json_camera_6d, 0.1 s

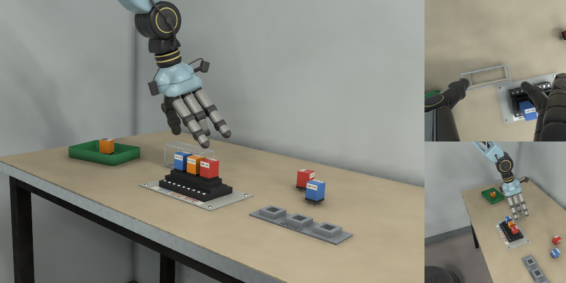R -57 -23 1226, 24 89 38, 54 20 -82, 111, tips 0 -68 176, 30 122 159, 0 67 178, -30 124 157. Camera 347, 4 -98 -21
{"arm": {"position": [-0.057, -0.023, 1.226], "rotation": [0.806, -0.398, 0.438, 0.543, 0.202, -0.815], "gripper": 0.111, "thumb": [0.000, -0.068, 0.176], "index": [0.030, 0.122, 0.159], "middle": [0.000, 0.067, 0.178], "ring": [-0.030, 0.124, 0.157]}}

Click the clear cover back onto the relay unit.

{"arm": {"position": [-0.060, -0.024, 1.247], "rotation": [0.686, -0.464, 0.560, 0.693, 0.183, -0.697], "gripper": 0.133, "thumb": [0.000, -0.080, 0.176], "index": [0.030, 0.126, 0.155], "middle": [0.000, 0.079, 0.178], "ring": [-0.030, 0.125, 0.157]}}
